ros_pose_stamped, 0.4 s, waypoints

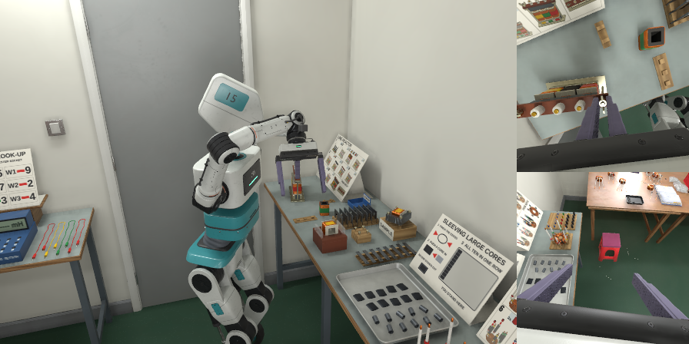R 429 -258 466, 27 -58 -77, -91 -42 0, 128. L 195 554 160, 0 0 -100, 34 -94 0, 15. Base. Camera 728 -1478 1060, -33 86 -38, 94 33 -5
right_pose: {position: {x: 0.4286, y: -0.2575, z: 0.4663}, orientation: {x: 0.793, y: -0.505, z: 0.288, w: 0.184}}
right_gripper: {position: 0.1280}
left_pose: {position: {x: 0.1954, y: 0.5543, z: 0.1595}, orientation: {x: 0.985, y: 0.170, z: -0.001, w: 0.002}}
left_gripper: {position: 0.0149}
base: {forward: 0.0000, left: 0.0000, turn_left: 0.000}

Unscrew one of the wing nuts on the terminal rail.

right_pose: {position: {x: 0.4290, y: -0.2573, z: 0.4663}, orientation: {x: 0.793, y: -0.505, z: 0.288, w: 0.185}}
left_pose: {position: {x: 0.1957, y: 0.5546, z: 0.1588}, orientation: {x: 0.986, y: 0.169, z: -0.001, w: 0.003}}
left_gripper: {position: 0.0379}
